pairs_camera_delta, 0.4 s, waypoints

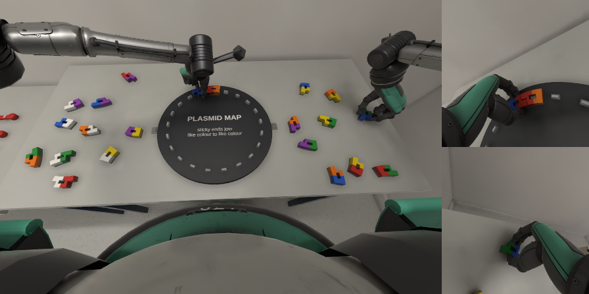R 493 -111 531, -1 43 90, 90 41 -18, 25, tips 15 26 124, 24 66 126, 6 66 125, -10 42 56, -22 42 51. L -68 -201 560, -1 44 90, 37 84 -40, 26, tips 15 -26 124, 24 -66 126, 7 -67 125, -10 -42 56, -22 -42 51. Base. Head -2 58. Camera 442, 0 -44 -90

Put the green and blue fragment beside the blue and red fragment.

R: position x=+0 y=+0 z=+0 grip=-15 thumb thumb_x=+2 thumb_y=+22 thumb_z=-7 index index_x=-2 index_y=-12 index_z=-3 middle middle_x=+0 middle_y=-11 middle_z=-4 ring ring_x=+0 ring_y=-1 ring_z=+1 little little_x=+1 little_y=-1 little_z=+0 | L: position x=+0 y=+0 z=-1 rotation rx=-0.1 ry=+0.0 rz=+0.0 grip=+12 thumb thumb_x=+0 thumb_y=+8 thumb_z=+0 index index_x=+0 index_y=-9 index_z=+0 middle middle_x=+0 middle_y=-8 middle_z=+0 ring ring_x=+0 ring_y=+0 ring_z=+3 little little_x=+0 little_y=+1 little_z=+3 | base forward=+0 left=+0 turn_left=+0.0
